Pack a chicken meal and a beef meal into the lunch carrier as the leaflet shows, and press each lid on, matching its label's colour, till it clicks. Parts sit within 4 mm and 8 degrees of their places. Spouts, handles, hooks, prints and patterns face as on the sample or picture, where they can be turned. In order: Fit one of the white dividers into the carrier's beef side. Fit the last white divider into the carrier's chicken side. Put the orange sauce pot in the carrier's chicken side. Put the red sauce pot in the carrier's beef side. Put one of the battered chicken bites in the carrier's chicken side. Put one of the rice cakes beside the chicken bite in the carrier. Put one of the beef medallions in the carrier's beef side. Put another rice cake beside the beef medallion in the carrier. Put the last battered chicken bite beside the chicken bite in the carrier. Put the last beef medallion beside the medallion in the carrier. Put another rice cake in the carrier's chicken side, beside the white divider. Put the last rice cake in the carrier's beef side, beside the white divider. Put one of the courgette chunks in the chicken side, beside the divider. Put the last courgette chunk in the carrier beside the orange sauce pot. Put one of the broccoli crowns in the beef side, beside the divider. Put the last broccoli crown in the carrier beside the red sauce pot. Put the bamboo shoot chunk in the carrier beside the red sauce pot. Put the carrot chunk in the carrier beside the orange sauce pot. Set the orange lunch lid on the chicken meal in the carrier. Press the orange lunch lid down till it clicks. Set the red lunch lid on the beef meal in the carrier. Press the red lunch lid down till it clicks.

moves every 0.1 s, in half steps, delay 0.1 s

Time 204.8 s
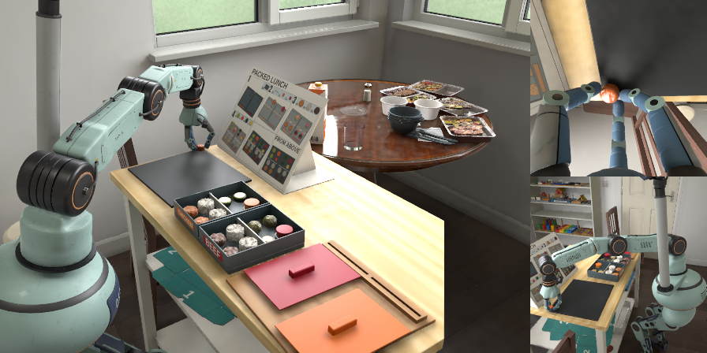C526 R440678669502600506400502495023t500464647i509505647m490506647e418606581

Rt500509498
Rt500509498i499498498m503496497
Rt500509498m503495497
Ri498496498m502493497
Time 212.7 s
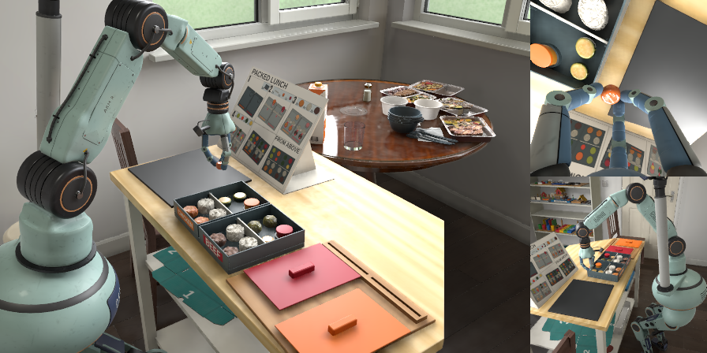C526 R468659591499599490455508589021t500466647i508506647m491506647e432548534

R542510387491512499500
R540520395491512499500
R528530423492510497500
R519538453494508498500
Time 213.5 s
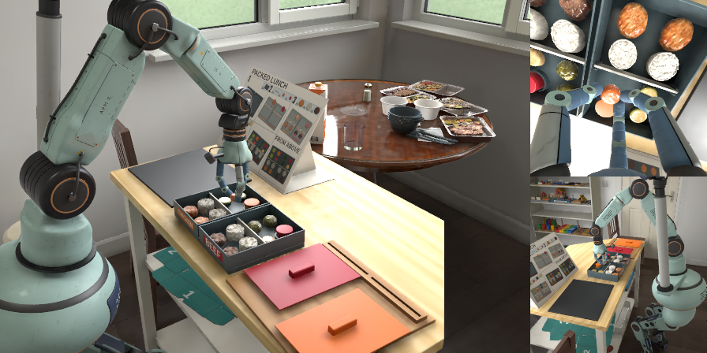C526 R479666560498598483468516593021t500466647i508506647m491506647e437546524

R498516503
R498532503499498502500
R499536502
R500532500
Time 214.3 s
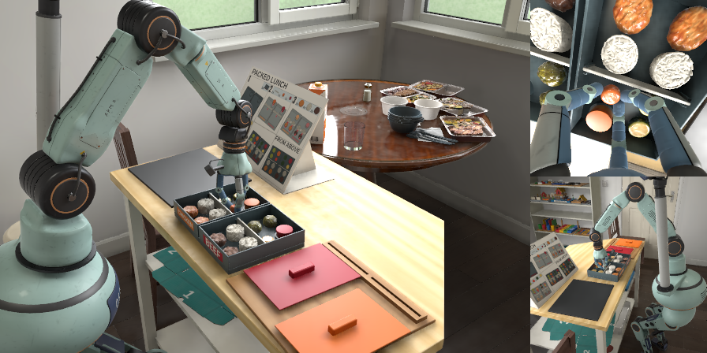C526 R479675561497598482467516593021t500466647i508506647m491506647e441550528

hold
hold
hold
Rt500491500i505500500m498500499
Rm496501500
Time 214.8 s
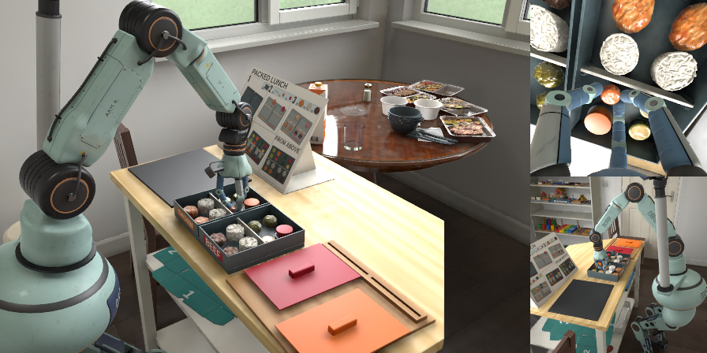C526 R479676561497598482467516593021t500466647i508506647m491506647e441550528

Rt500491500i505499500m496501500
Rt500497500i504500500m498501500
Rt500502500m501500500
Ri503501500m502499500
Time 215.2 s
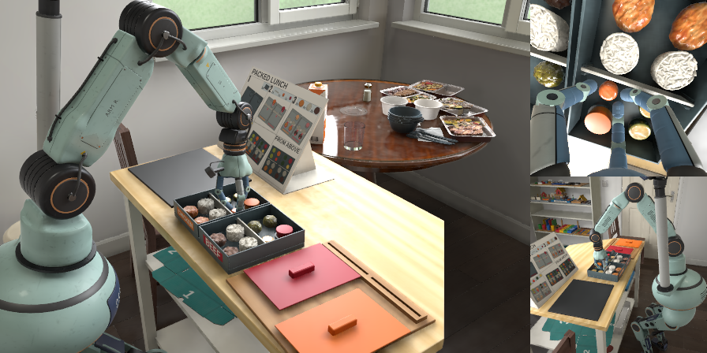C526 R479676561497598482467516593030t500457647i511505646m487506647e441550528

Rt500503500i502502501
Ri502502502
Ri500501502m501500500
Ri499500501
Ri498499501
Ri498498500
R500498500i500499499
R500488500
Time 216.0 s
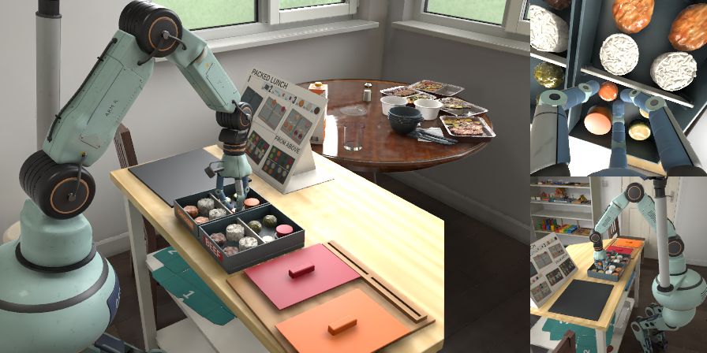C526 R478676561497598482467516593026t500460647i509506648m490506647e441550528

R500476500
R500460500
R503446495
R516442468501498498500
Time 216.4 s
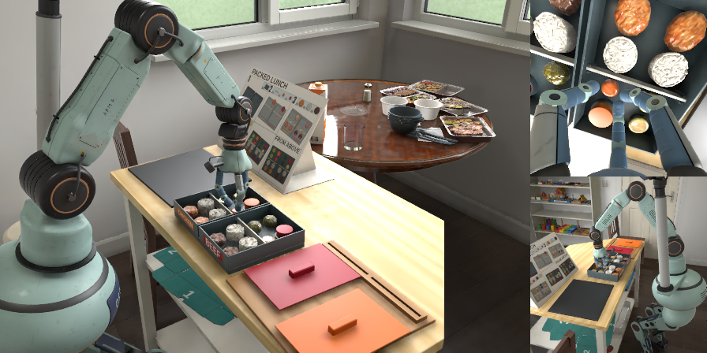C526 R479671561497598482467516593026t500460647i510505647m490506647e439548526

R535448435503496499500
R548468407503496502500
R557488394503496502500
R560498389503494499500
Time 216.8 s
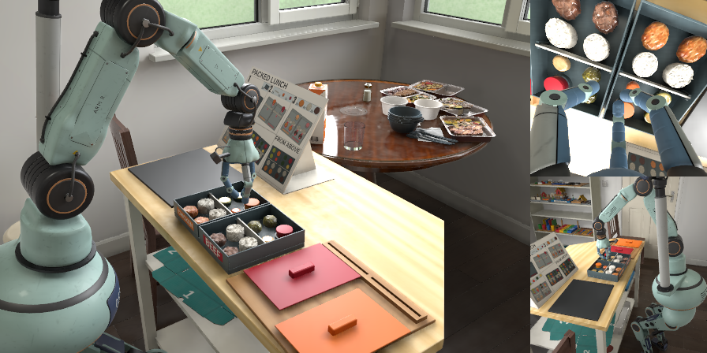C526 R485661548498599484465514593026t500460647i510506647m490506647e435542516

R558502388504494498500
R559502386504494498500
R561500387503492499500
R560500389503492499500
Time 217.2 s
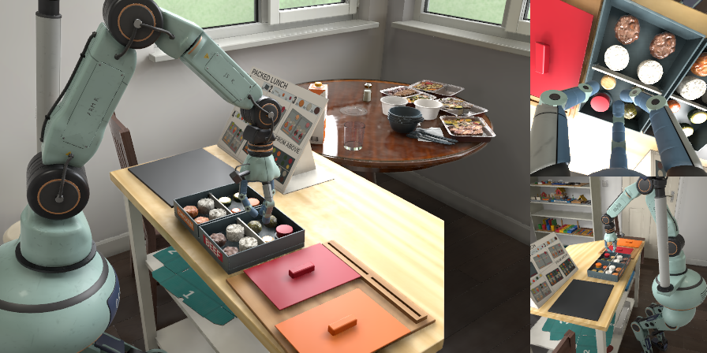C526 R498661524498599488461510591026t500460647i510506647m490506647e438541507

R559500386504494498500
R559500386506494499500
R561500387506492499500
R559502386503492499500
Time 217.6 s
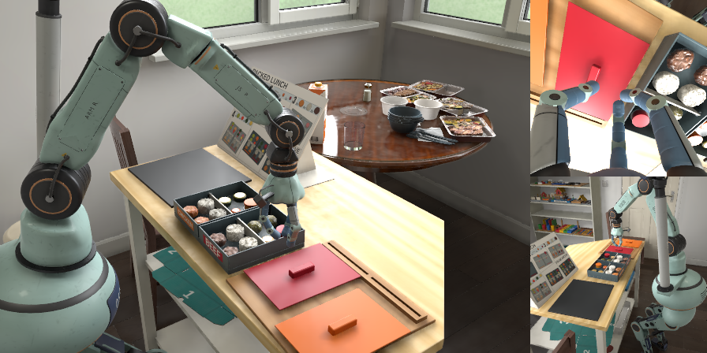C526 R511660499499600493456506590026t500460647i510506647m490506647e444544499

R558500388503492499500
R559500386504494498500
R560502389504494498500
R559510390504494498500
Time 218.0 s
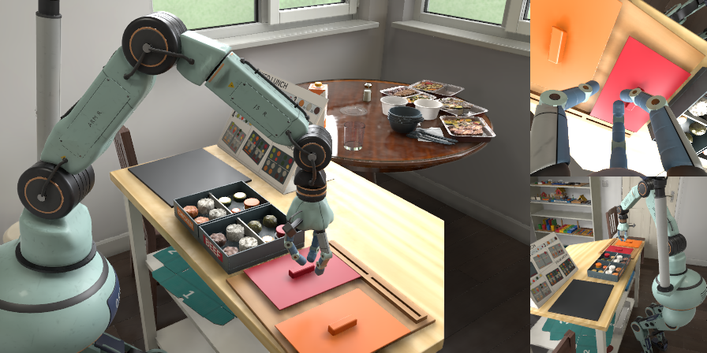C526 R524660475499600497451502587026t500460647i510505647m490506647e453550489

R553520399
R539532425501496498500
R524538456501496498500
R510526480
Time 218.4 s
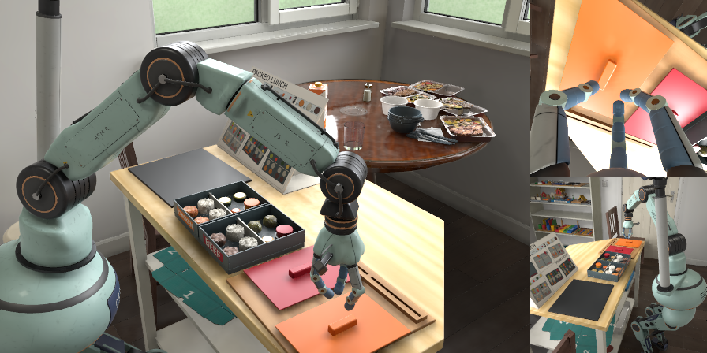C526 R535665453499600500448500585026t500460647i510505647m490506647e462561478

hold
hold
hold
R499518502
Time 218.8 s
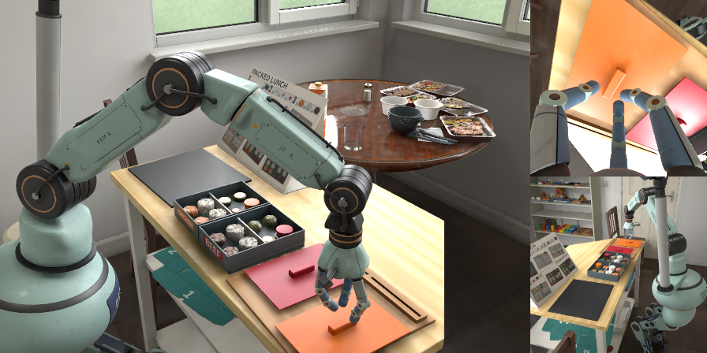C526 R537668451500600500447500585026t500460647i510505647m490506647e464564476

R496534502
R497536501
R498528499
R500520500
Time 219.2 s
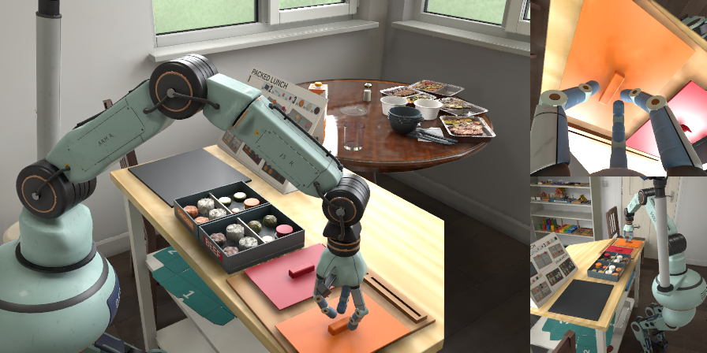C526 R536673451500600500447500585026t500460647i510505647m490506647e466566476

R500514500
R501506498
R503502495
hold
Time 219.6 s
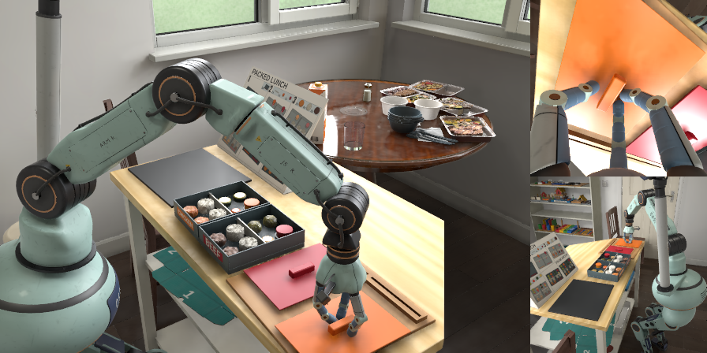C526 R536677451500600500447500585026t500460647i510505647m490506647e467567476

hold
hold
Rt500513502i505503500m495503500
Rt500512502
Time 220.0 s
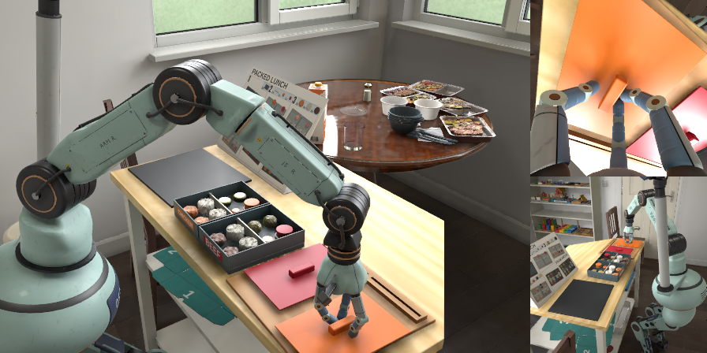C526 R536677450500600500447500585026t500461647i510506647m490506647e467568475

Rt500514501
Rt500516498
Rt500517497
Rt500518495
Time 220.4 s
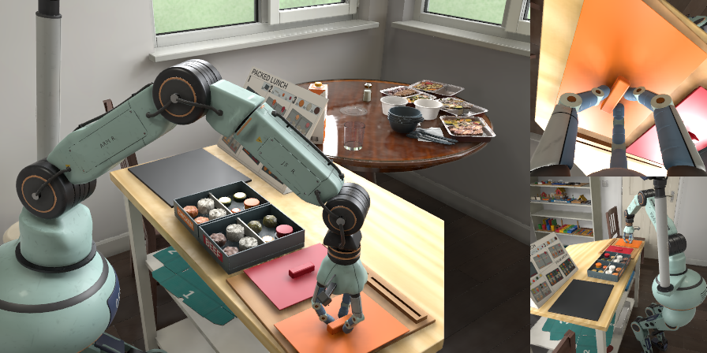C526 R536677450500600500447500585022t500478648i514509647m485510647e467568475

Rt500520493i501498500m500497499
Rt500522490i502494499m500493498
Rt500521489i502490499m500489498
Rt500519488i501486498m501485497
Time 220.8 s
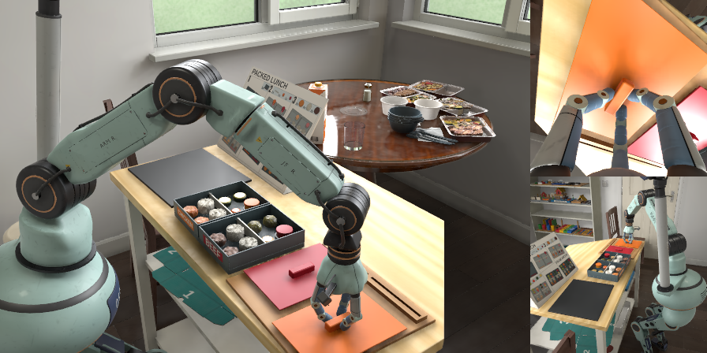C526 R536677450500600500447500585021t500485648i515514647m485514647e467568475

Rt500517489i499485498m503484497
hold
R500496500
R500484500
R500468500
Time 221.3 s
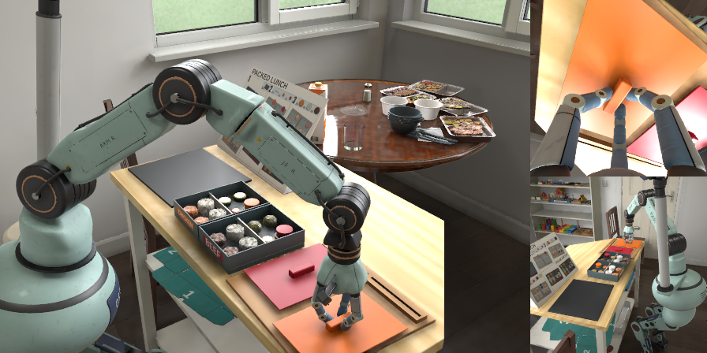C526 R536676451500600500447500585020t500482647i515511647m485511647e467567475

R500442500
R497422505
R482422529
R465434558
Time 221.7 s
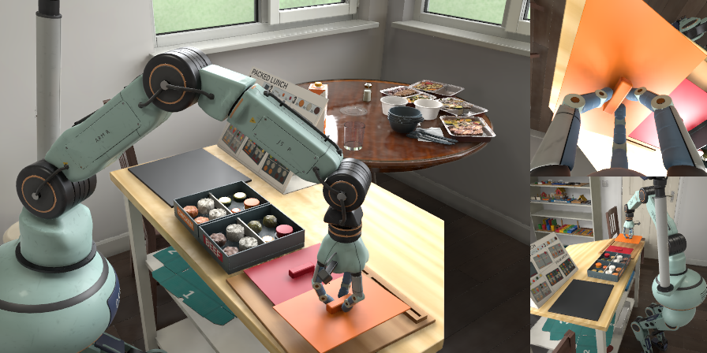C526 R536663451500600500447501585020t500482647i515511648m485511647e463562477

R451460583
R443486596502498501500
R440500600
R439500601
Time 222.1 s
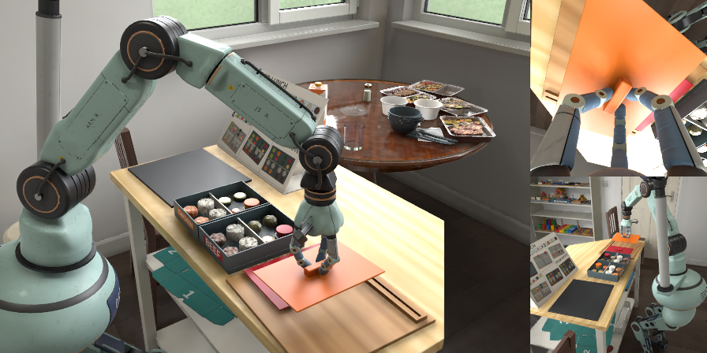C526 R525656470501600500447501585020t500482647i515511648m485511647e452550486

R438498600
R438498600
R439500601
R440500600
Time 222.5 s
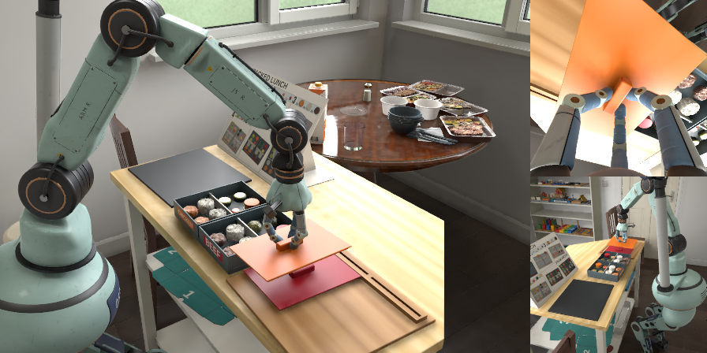C526 R511656492501600499447501585020t500482647i515511648m485511647e442542494

R439500601
R439500601
R440498600
R439498601
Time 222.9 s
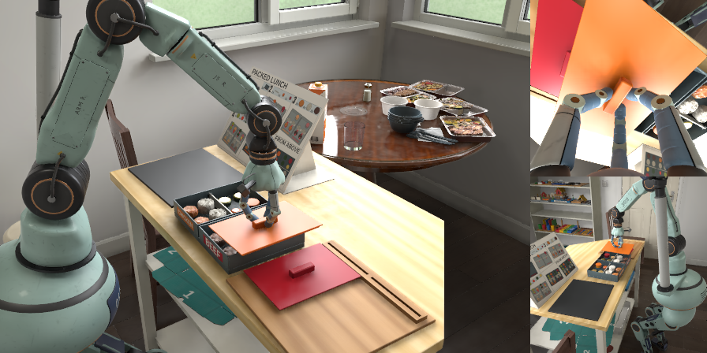C526 R497656514501600499447501585020t500482647i515511648m485511647e433538500

R440500600
R439500601
R438498603
R439500601
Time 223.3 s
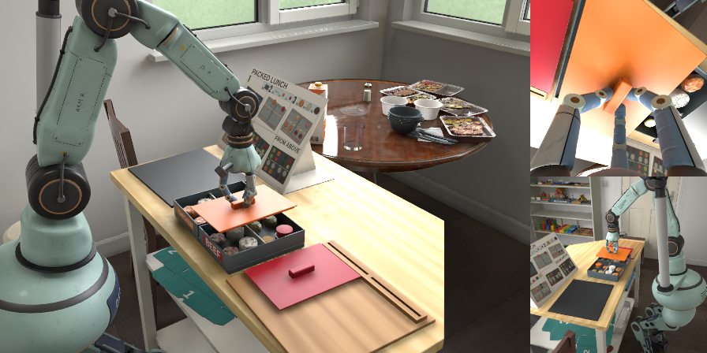C526 R484656536501600499447501585020t500482647i515511648m485511648e427536504

R442506598
R446514591
R460524569
R477530542
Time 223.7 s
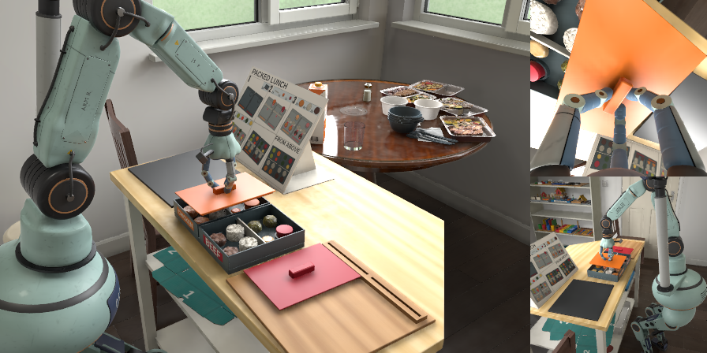C526 R472658556501600499446502584020t500482647i515511648m485511648e425536510

R490522520
hold
R500500500502500501500
hold
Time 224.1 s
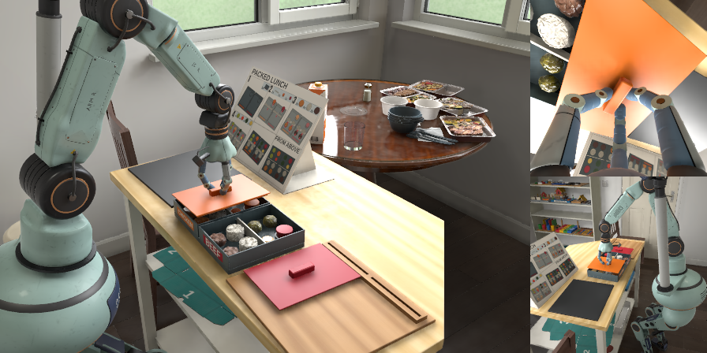C526 R469661560500600499446501584021t500482647i515511648m485511648e427538514

hold
R502500501507502504500
R503500502512502508500
R504508500
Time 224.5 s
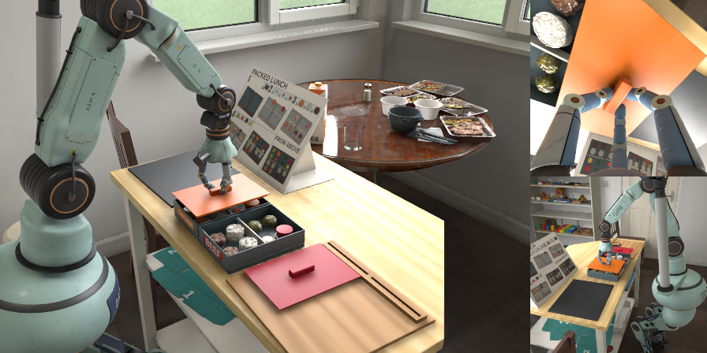C526 R469662560498600503447496585021t500482647i515511648m485511648e428538514

R502516501
R499518502
R500514500
R501510498
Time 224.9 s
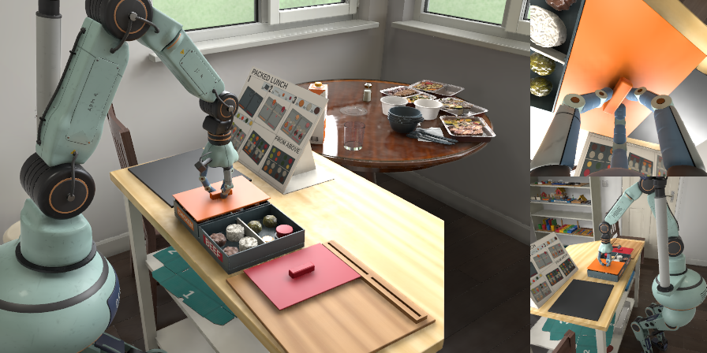C526 R470665561497600505447494585021t500482647i515511648m485511648e430539514

R500508500
R500508500
R500506500
hold
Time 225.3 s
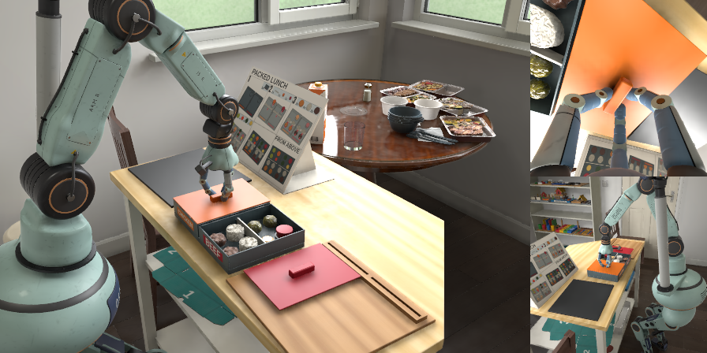C526 R470667561497600505447494585020t500482647i515511648m485511648e431540515

hold
R500508500
R500514500
R500518500t500503500i500496499m500496499
R500522500t500504500i501494498m499493498
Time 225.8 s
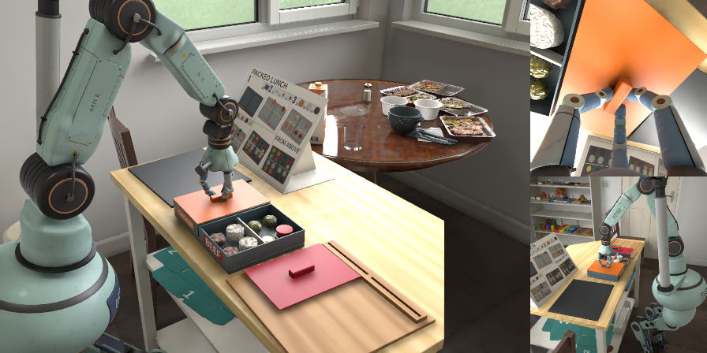C526 R470667561497600505447494585020t500483647i515511648m485512648e431540516

R499526502t500505500i501491497m499490497
R499528502502500501500t500506500i501487496m499486496
R499528502t500507500i500485496m500485496
R499526502i498485496m502484496
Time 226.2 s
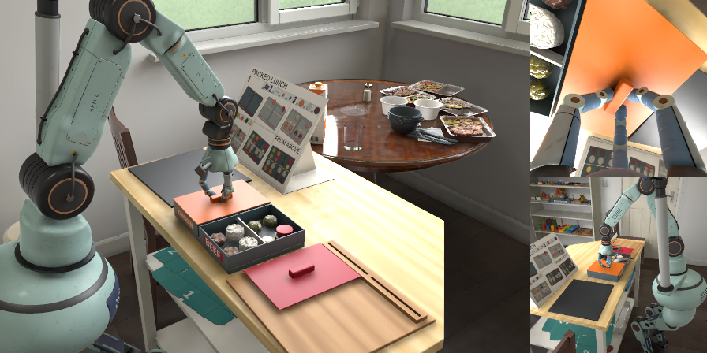C526 R470667561498600504447495585021t500484647i515513646m485513647e431540516

R499520502
R499512502
R499506502
R500502500
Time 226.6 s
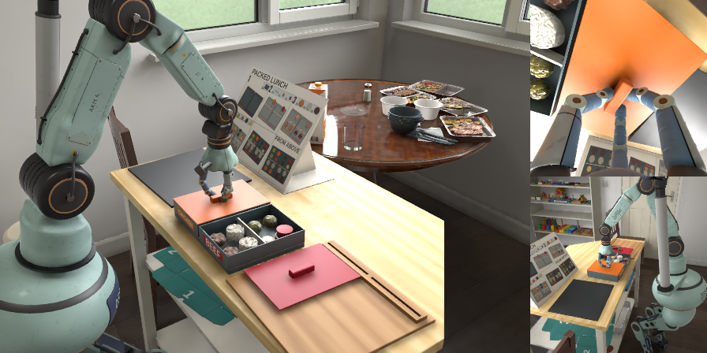C526 R470667561498600504447496585021t500483648i515512647m485512647e431540516

R500502500
hold
Rt500504496i499496500m501496499
Rt500505494i499494500m501494499
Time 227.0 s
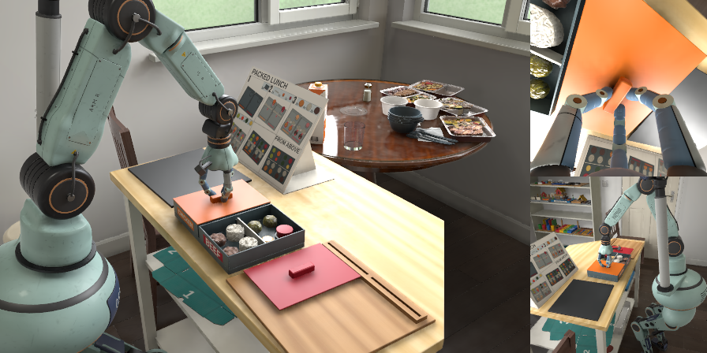C526 R470667561497600504447495585021t500482649i515511647m485511647e431540516

Rt500504496i498495500m502495499
Rt500502500i500498499m500498499
Rt500500502i502501499m499500500
Rt500498502i504502499m497501500
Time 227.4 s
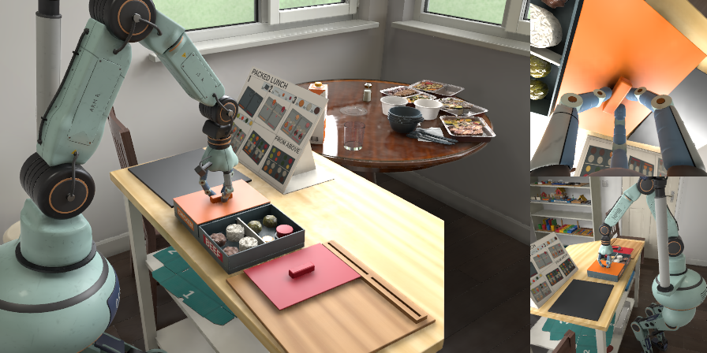C526 R470667561497600505447494585022t500480647i515511647m485511647e431540516

Rt500495501i505502500m495502500
Rt500486499i512504499m488504499
Rt500486499i511504500m487504499
Rt500489499i505501500m494501500
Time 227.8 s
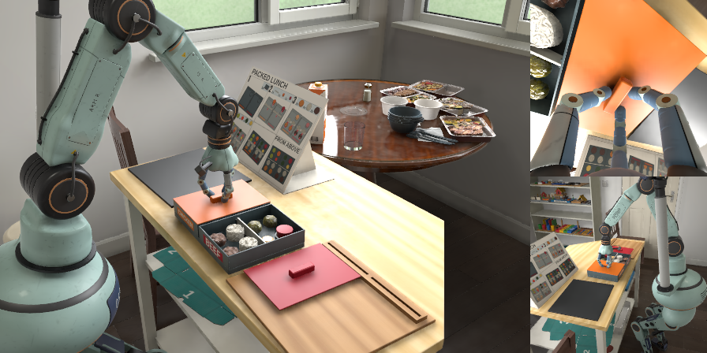C526 R470667561497600505447494585033t500477648i521514647m480514647e431540516

R500498500t500494499i499499500m500499500
R500486500t500497499m503498500
R502472497t500503500
R509456487t500505500i499499500
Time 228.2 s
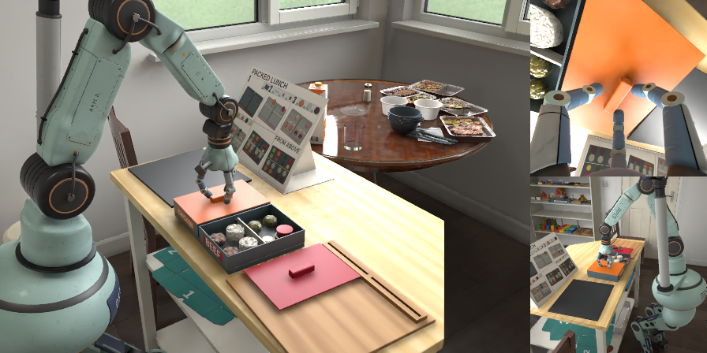C526 R470666561497600505447494585046t500466646i525515646m474515646e430539515

R521450471t500505500
R542468442498500499500t500503500
R560490418
R570500407497502498500
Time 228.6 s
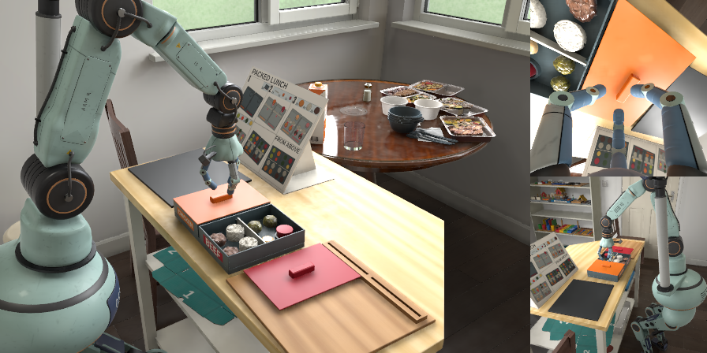C526 R475657554497600505447494585041t500471646i524514646m475514646e427536509

R573500405
R571500405497500498500
R571502405
R571502405496500500500
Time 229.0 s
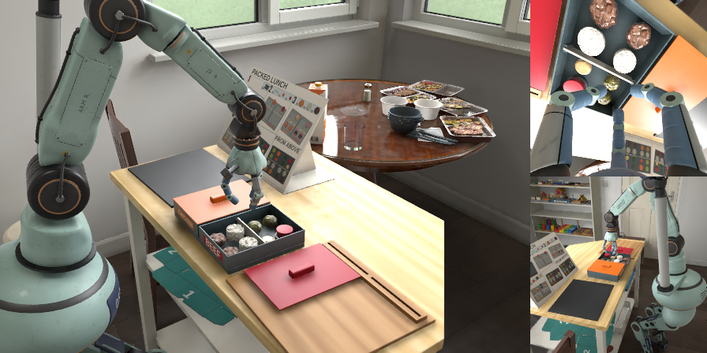C526 R490657533498600504448495585040t500472646i524514646m476514646e431537505

R571504405494500498500
R571506405495500497500
R572512406
R569524409497502498500
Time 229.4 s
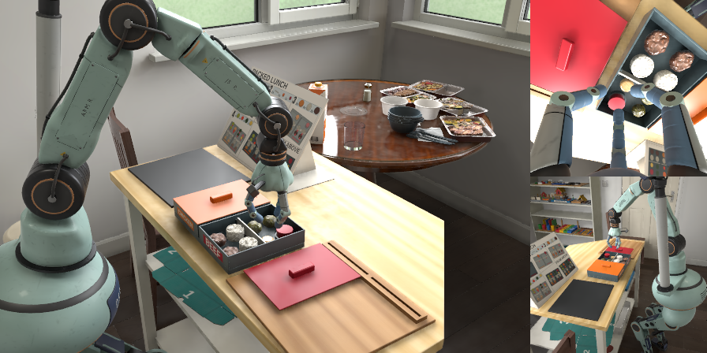C526 R506657513499600502448497585040t500472646i524514646m476514646e439541501

R559538419
R543546444497500498500
R524546470
R509528489
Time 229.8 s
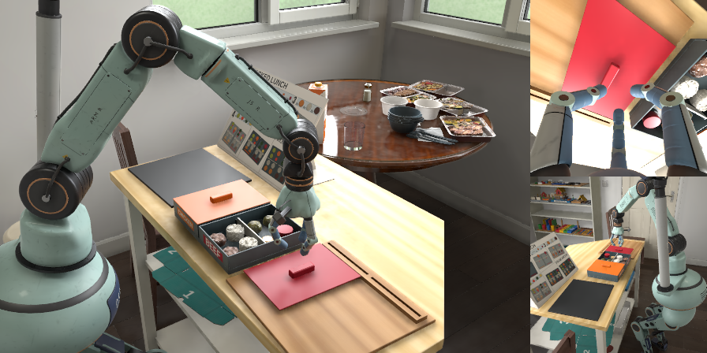C526 R518665496499600501448498586040t500472646i524514646m476514646e450548496

hold
hold
hold
R502516497
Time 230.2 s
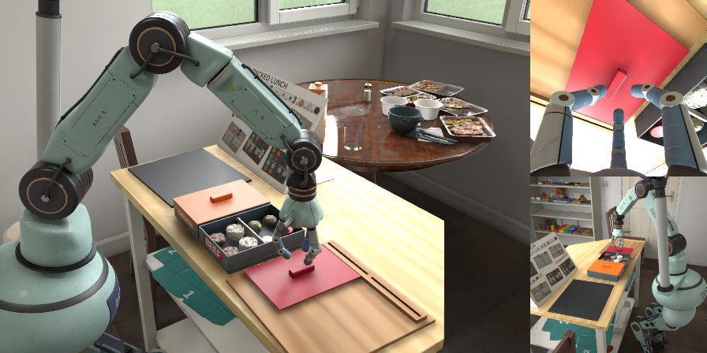C526 R519668494500600501448499586040t500472646i524514646m476514646e453550495

R503532492498502499500
R502534494
R499528497
R500520500
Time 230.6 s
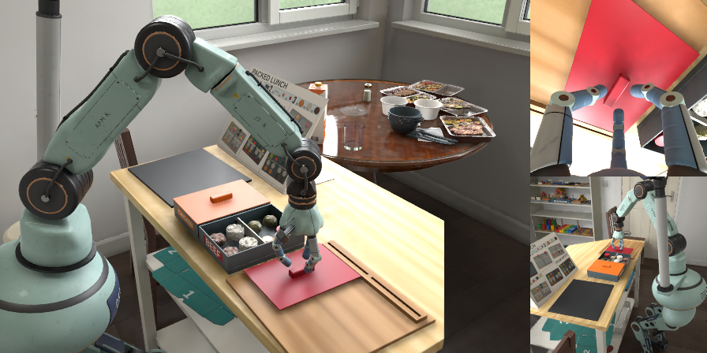C526 R520673493500600500449500586040t500472646i524514646m476514646e455552495

R500512500
R501506498
hold
hold
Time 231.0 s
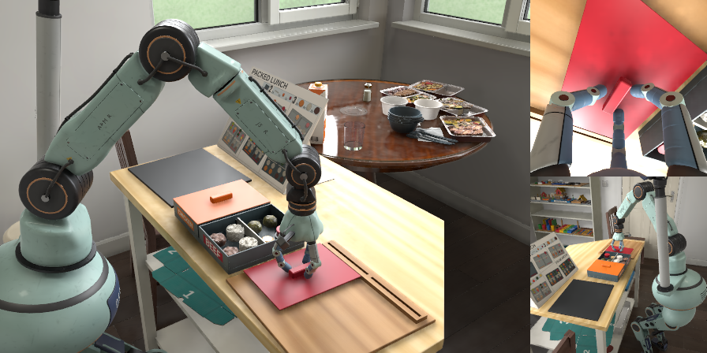C526 R520677493500600500449500586040t500472646i524514646m476514646e457554495

hold
Rt500511501i494496500m506496500
hold
Rt500512500i495497500
Rt500510499m504498500
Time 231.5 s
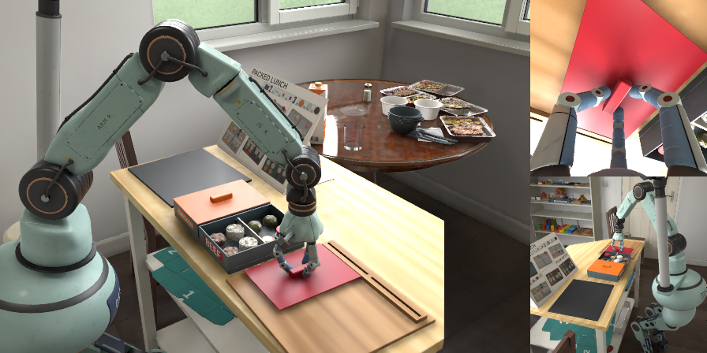C526 R520677493500600500449500586030t500479647i520512647m479512647e457554495

Rt500514497i496497500m505496500
Rt500517495i495495499m507494499
Rt500519492i493492498m508491497
Rt500520490i492488496m509487495
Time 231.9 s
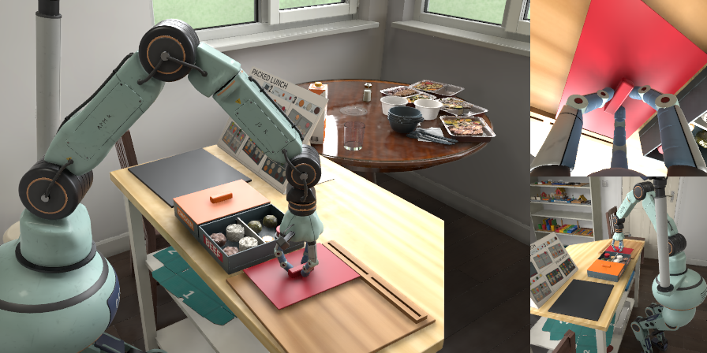C526 R520676493500600500449500586027t500484649i519514648m481514648e457554495

Rt500519488i492485494m508484494
Rt500517489i492483493m507482493
hold
hold
R500486500
